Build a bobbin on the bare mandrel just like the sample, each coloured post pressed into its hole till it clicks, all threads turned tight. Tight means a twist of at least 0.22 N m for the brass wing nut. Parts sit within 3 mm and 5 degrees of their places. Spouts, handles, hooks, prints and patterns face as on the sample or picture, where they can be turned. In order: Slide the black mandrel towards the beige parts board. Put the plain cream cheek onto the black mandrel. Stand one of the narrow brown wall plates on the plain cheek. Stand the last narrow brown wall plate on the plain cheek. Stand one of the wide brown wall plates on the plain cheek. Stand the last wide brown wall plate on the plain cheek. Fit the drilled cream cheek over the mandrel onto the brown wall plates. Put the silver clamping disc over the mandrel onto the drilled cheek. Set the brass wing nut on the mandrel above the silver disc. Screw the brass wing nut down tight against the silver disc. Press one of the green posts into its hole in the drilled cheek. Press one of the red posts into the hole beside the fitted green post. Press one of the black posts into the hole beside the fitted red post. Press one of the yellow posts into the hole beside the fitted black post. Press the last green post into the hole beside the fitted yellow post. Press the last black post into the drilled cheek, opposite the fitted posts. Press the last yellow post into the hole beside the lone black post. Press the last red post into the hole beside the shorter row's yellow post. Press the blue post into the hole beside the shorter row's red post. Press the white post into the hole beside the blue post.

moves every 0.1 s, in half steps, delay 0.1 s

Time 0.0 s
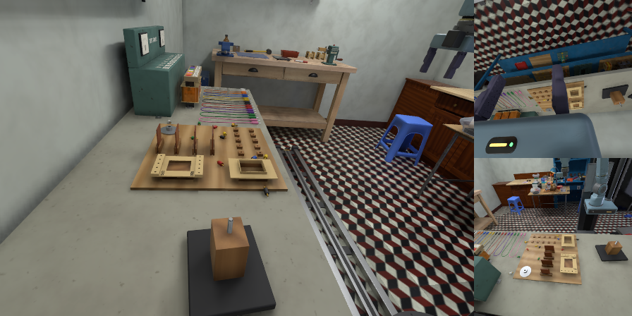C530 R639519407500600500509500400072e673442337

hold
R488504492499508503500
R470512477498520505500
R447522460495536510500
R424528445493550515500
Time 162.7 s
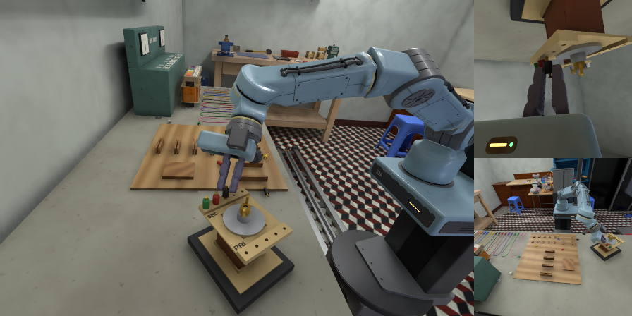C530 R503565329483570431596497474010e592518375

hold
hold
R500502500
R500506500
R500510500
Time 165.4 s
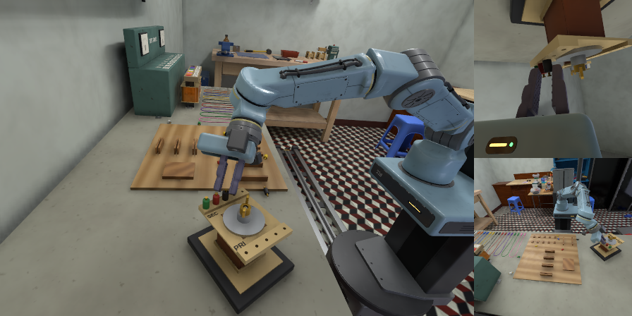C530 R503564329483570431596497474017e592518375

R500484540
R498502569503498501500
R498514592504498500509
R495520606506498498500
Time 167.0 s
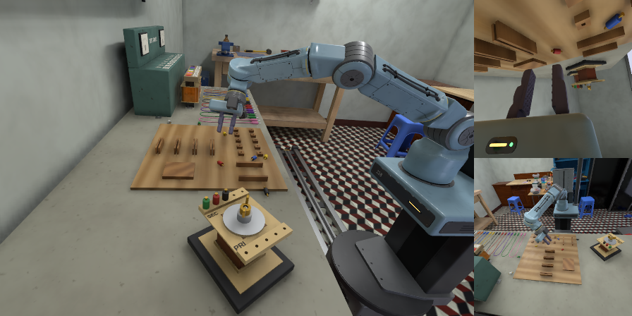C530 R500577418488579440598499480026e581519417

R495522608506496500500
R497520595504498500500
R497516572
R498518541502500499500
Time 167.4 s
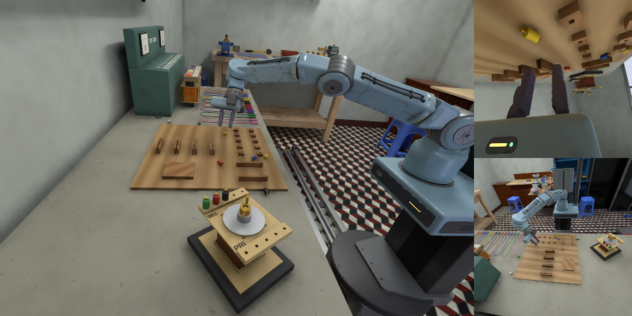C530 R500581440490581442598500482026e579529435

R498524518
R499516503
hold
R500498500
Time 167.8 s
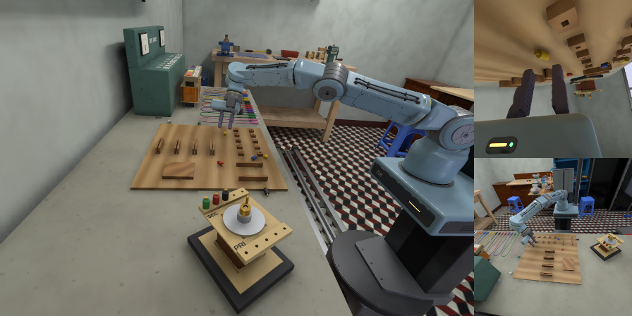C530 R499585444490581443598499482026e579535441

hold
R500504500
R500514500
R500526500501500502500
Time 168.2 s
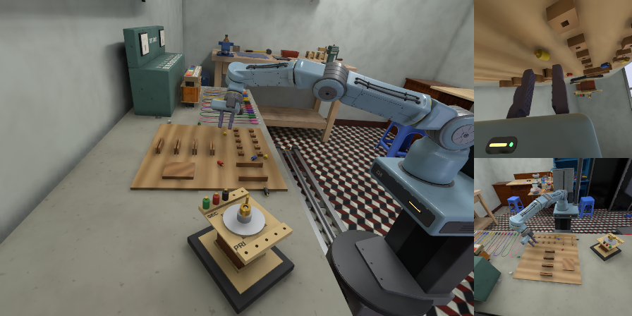C530 R499585444490582443598500482026e579535441

R500530500
R500524500
R501514502
hold
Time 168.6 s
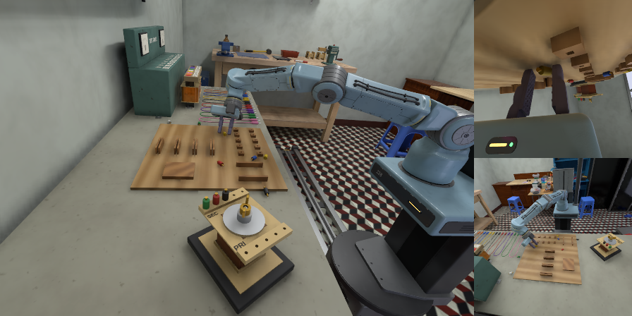C530 R499591444489582443598500482026e578537440

R500502500
R500502500500500500474
hold
hold
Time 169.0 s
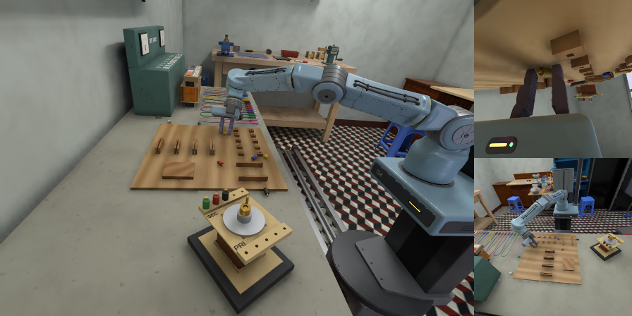C530 R499591444489581443598500482017e578537440

hold
hold
hold
hold
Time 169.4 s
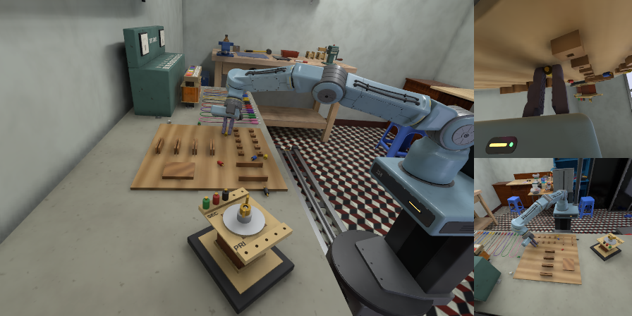C530 R499591444489581443598501482010e578537440

hold
R499484496500498500500
R500468489501496504500
R502466470506490515500
R503474445512482526500
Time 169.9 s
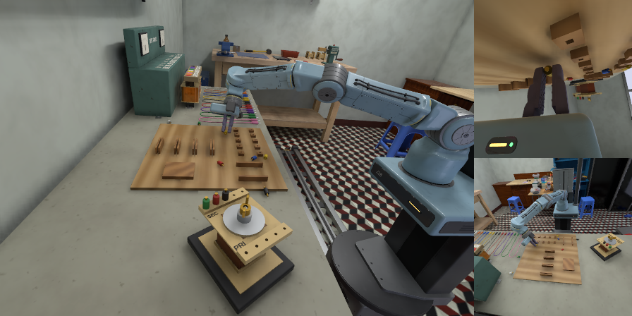C530 R499587443489582443599502483010e579534439

R504478424517476534500e510428383
R505474411522472541500
R505472398526468546500
R506472391530464546500
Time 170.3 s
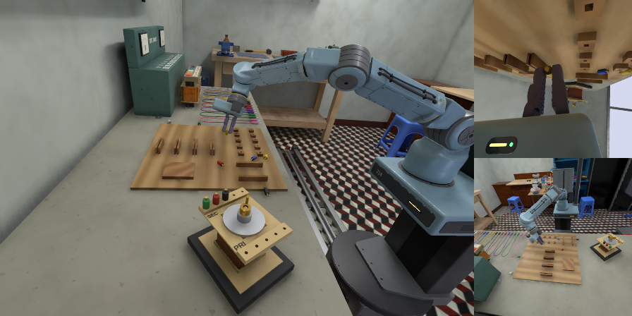C530 R500582428477583450596527502010e581519416

R506474389532462546500
R506472389534462545500
R508472388536464544500e557480378
R508470388539466541500e561492382
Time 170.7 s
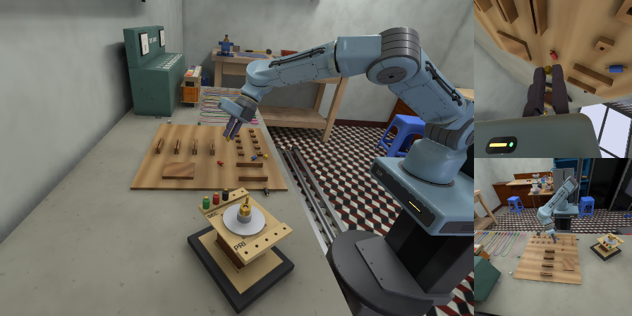C530 R501576403460583461576554536010e591508388

R506472389541466540500e562500392
R506472389542466540500e564508397
R505472387544466539500e567520398
R505468387546466536500e567528405
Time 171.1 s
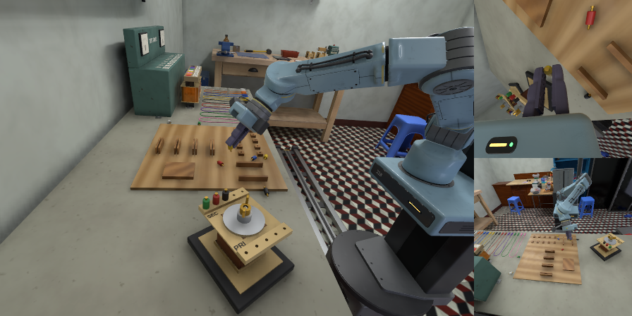C530 R503570379443578473545557569010e605508363

R506470391547470534500
R507470386549470535500
R508472388550472532500
R507472397549476529500e554560437
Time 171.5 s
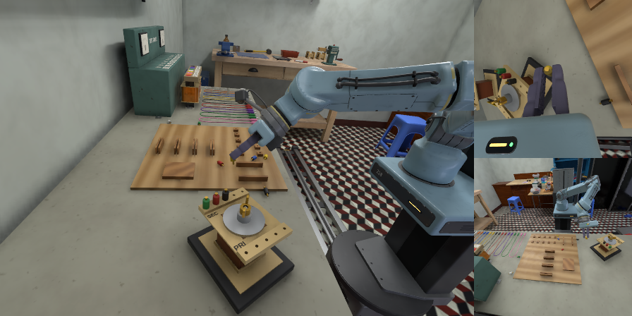C530 R504563354429568484512534593010e619515344

R507478414541482523500e539558451
R504488437530486517500
R500504466516492509500
R500520487506496504500
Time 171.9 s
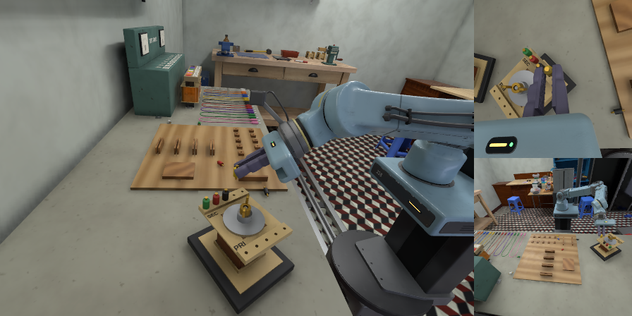C530 R506558335419558492494504600010e628527333

R500520496
R502506499500500500500
R500500500
hold
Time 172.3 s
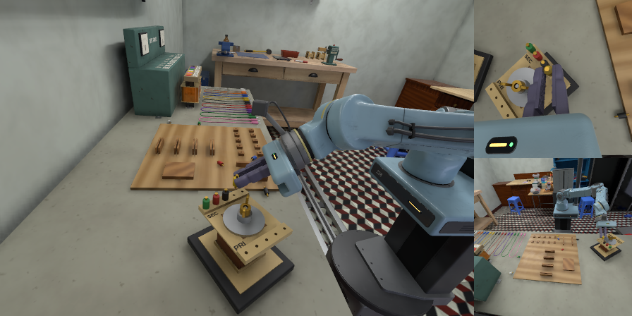C530 R506561333418557493492501600010e629529332

R500502500
R500510500
R498522501501500497500
R499524503
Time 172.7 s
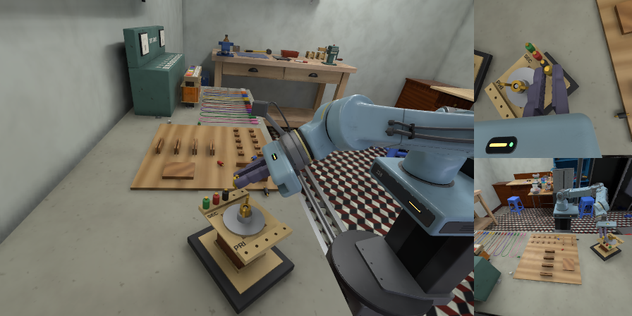C530 R506562333418557493492501600010e629530332

R501516502
R500508500
R500504500
hold
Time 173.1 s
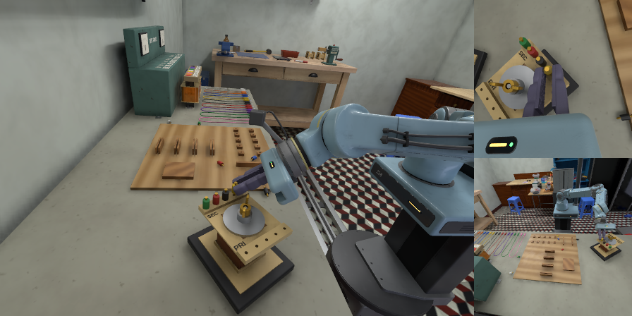C530 R505565334419558493492500600010e628532332

hold
R500502500
R500506500
R500510500
R500512500
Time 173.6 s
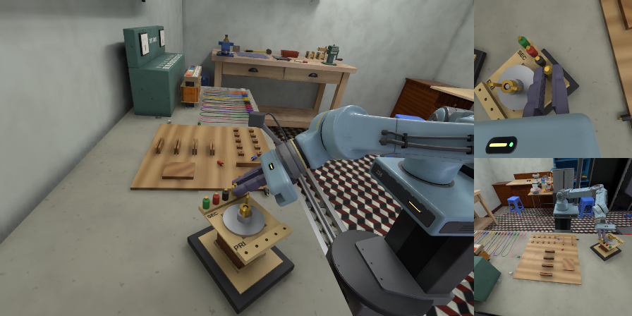C530 R505566334419558493492500600010e628532331

R500514500
R500518500
R500522500
R500528500500500496500
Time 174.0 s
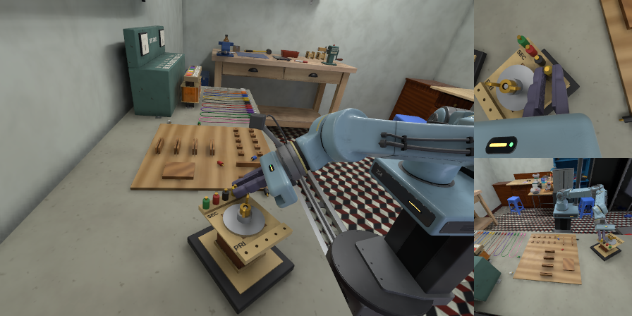C530 R505567334418556493492501600010e628533331

R500532500
R500538500
R497502499500500500510
R497502499501500497506
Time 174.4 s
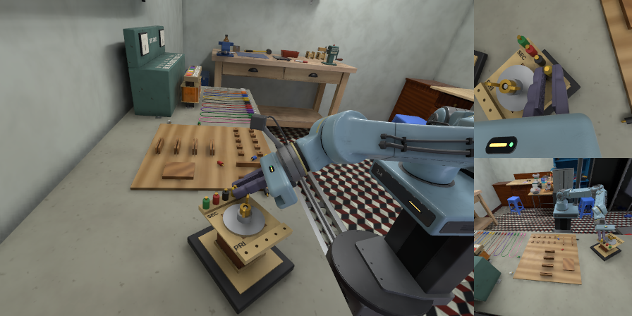C530 R505567334417555492492502600011e628533331

hold
hold
hold
hold
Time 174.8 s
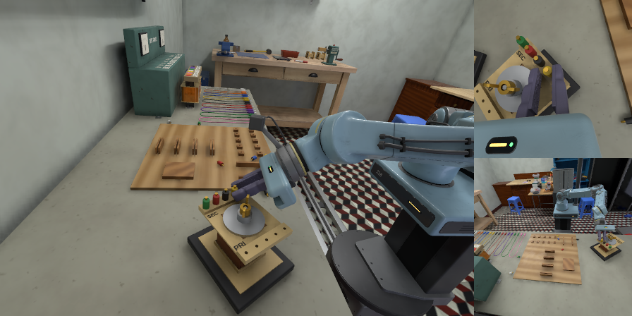C530 R505567334417556493492502600017e628533331

R500480500
R500462506499500503500
R495460521499500509500
R487476541500500513500
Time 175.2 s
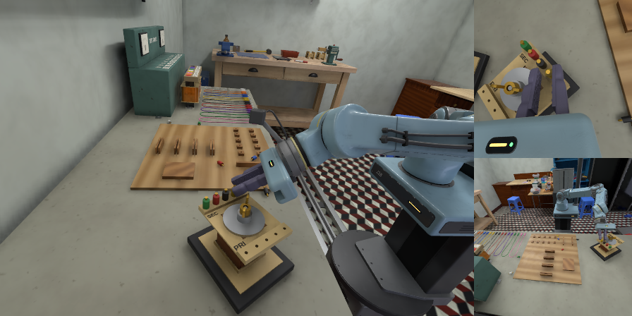C530 R505563334417555493492502600017e629530332

R478488568499504520500e489520500
R475492593499508526500e484544497
R470496609501512525500e471560502
R467494619500514523507e461564510
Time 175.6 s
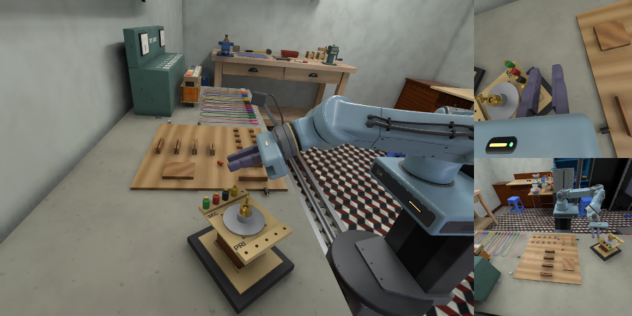C530 R501560348410543495495501600017e626534332

R467494619501516521500e456556519
R469494618500518517500
R469494618499520513500
R469496623500522511500
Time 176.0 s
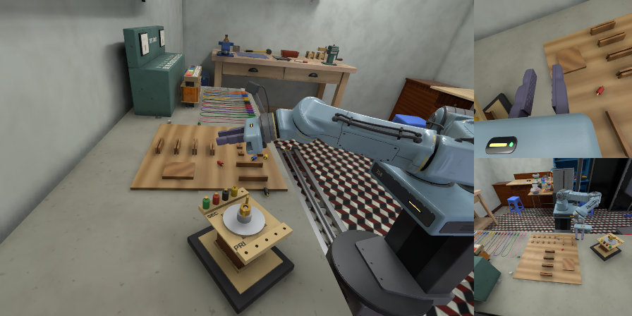C530 R494558374404529506507501600024e617545336

R471498617500522506500
R471498617499522503500
R472500619497524499500e447494554
R472504619497524497500e446486561
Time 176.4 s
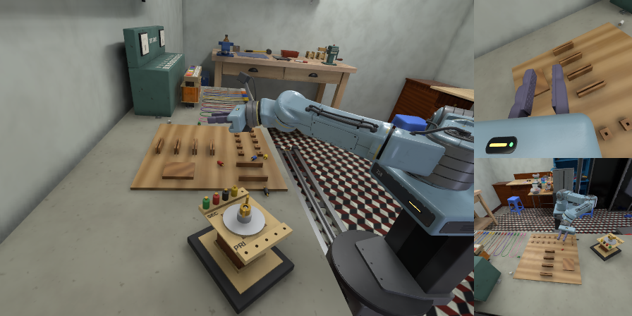C530 R487557401406524522524502597024e604547346

R472508621496524495500e447468569
R475510616495524491500e452454573
R480512595494520489500e461456568
R485510569495516491500e474456557
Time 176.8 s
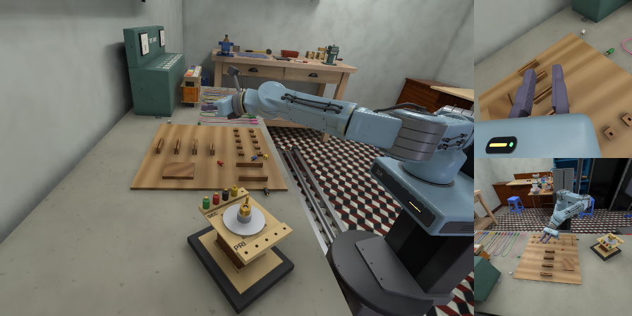C530 R481559428412529539542504591024e593541361

R487510558495514491500e477448560
R487512556495512491500e479444565
R488510549497510493500e482458560
R489512540497508493500e486490542
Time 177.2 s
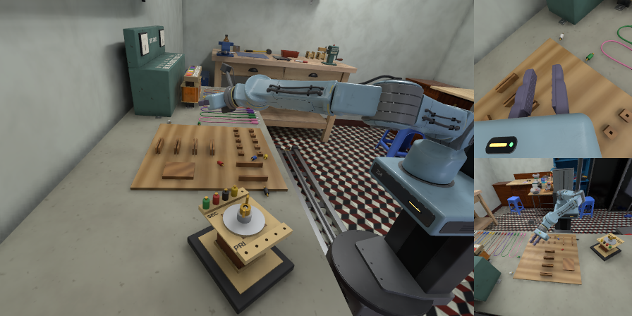C530 R478562442419536547552505585024e587530375

R491512538495508491500e483518530
R493514539495508491500
R493514539497508491500
R490520547494510489500
